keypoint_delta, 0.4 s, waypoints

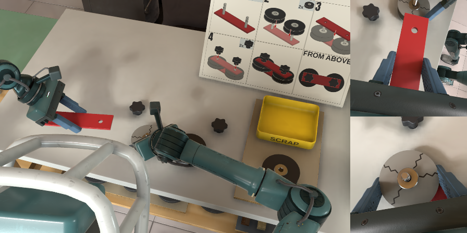R -102 902 599, -33 76 55, 86 0 51, 87. L -274 823 613, 64 77 -6, -11 1 -99, 44. Camera 922, -3 80 60, 100 3 0

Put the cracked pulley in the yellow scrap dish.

R503451500508500506496500495 L500499500501500509499500491
